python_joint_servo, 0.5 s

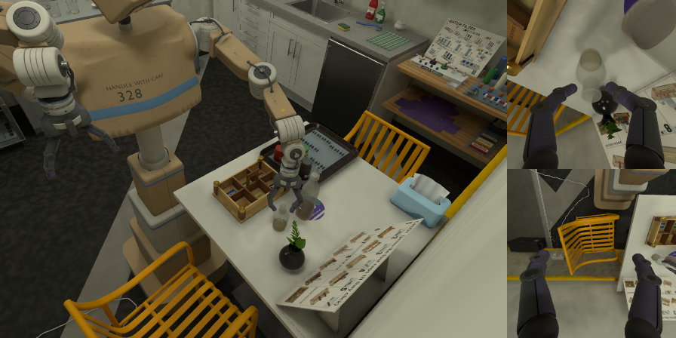R joints 157 29 -131 108 -73 52 65, 337 -279 1406, 0 0 -100, 0 100 0, 126, tips 0 -74 146, 0 74 147. L joints 82 9 -108 32 -58 16 -13, 567 214 1066, 19 -18 -97, 69 73 0, 44, tips 0 30 146, 0 -30 146. Torso joints 749. Base. Camera 976 -337 1947, -50 48 -72, 64 77 6
right.servo_j([2.733, 0.505, -2.292, 1.881, -1.271, 0.900, 1.143])
right.gripper.move(0.126)
right.move_thumb(0.000, -0.074, 0.146)
right.move_index(0.000, 0.074, 0.147)
left.servo_j([1.432, 0.156, -1.890, 0.562, -1.005, 0.274, -0.234])
left.gripper.move(0.044)
left.move_thumb(0.000, 0.030, 0.146)
left.move_index(0.000, -0.030, 0.146)
torso.move(0.749)
base.move(0.000, 0.000, 0.000)

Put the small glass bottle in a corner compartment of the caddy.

left.gripper.move(0.010)
left.move_thumb(0.000, 0.014, 0.143)
left.move_index(0.000, -0.011, 0.143)
